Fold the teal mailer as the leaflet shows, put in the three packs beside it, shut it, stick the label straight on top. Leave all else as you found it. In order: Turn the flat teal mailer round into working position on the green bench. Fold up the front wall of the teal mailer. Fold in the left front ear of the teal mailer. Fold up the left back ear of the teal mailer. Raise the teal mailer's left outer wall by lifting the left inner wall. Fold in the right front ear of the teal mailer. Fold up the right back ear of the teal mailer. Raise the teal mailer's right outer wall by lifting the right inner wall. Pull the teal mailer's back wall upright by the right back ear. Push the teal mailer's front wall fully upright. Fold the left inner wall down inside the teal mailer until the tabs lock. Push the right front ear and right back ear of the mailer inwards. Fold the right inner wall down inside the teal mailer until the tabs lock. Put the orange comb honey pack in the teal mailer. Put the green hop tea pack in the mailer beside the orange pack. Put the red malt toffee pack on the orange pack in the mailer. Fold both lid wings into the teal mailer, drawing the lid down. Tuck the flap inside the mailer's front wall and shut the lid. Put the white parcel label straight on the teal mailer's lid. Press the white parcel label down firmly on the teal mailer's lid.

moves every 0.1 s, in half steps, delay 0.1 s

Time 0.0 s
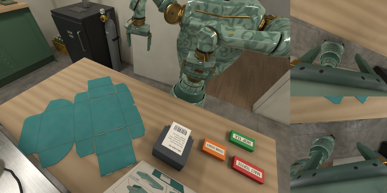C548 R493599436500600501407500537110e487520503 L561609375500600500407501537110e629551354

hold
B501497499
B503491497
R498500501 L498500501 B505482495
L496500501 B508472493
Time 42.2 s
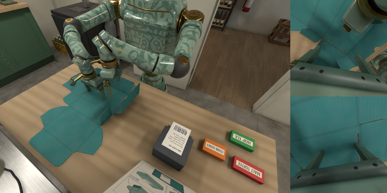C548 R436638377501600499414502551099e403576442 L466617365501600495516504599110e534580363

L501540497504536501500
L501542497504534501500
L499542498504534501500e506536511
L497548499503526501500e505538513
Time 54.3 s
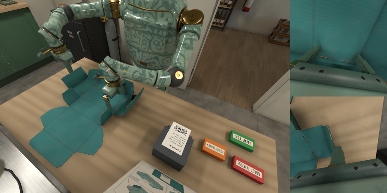C548 R397623406507600496414508550000e381569479 L466640366500600499550500586110e535601371

R551500465488500477500
R545498470486500479500
R533490478487500481500
R506474494489500481500
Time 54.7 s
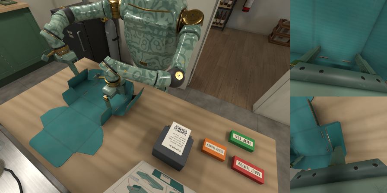C548 R408622399523596487417526549000e382572477 L466640366500600500550500586110e536601371

R484462508492500482500
R482472508
R492490501499500496500
hold
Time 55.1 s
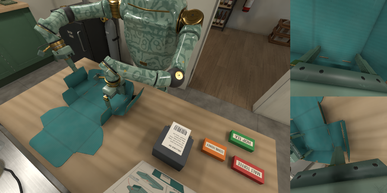C548 R408615399533592481420539547000e381571482 L466640366500600499550500586110e536601371

hold
hold
R473502514494500489540
R448504528489500481540
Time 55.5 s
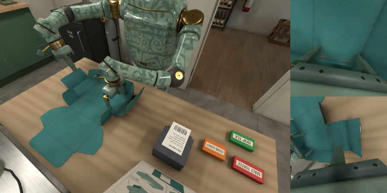C548 R408615399534592480421539547000e381571482 L466640366500600500550500586110e535601371

R440518534489500481535
R452534527490500484500
R480544509495500491500
R507548491499500496500
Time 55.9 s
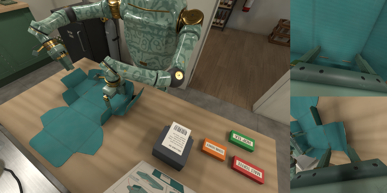C548 R397619406546585473427553543050e380575493 L466640366500600500550500586110e535601371

R522550484
R524546483
R514528491
R505510496
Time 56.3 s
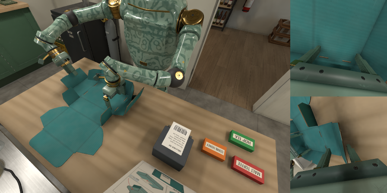C548 R400629404547584473428555542050e381580491 L466640366500600500550500586110e535601371

hold
hold
R499502496500500500460
R497502497500500500460
